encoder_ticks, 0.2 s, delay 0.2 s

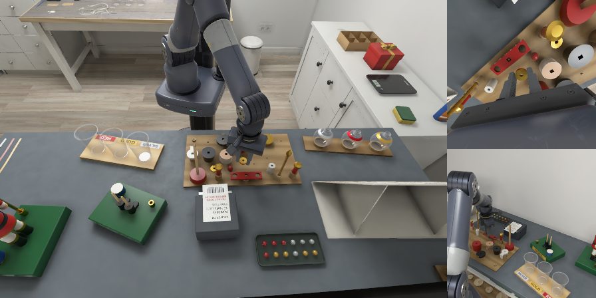R joints -45 44 77 0 59 49, 421 358 75, 1 0 -100, -7 -100 0, 25. Torso joints 511. Base. Camera 839 378 667, -59 -13 -79, -25 97 3
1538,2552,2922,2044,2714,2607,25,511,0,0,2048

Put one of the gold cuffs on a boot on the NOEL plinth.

1610,2475,2874,2045,2843,2444,0,511,0,0,2048
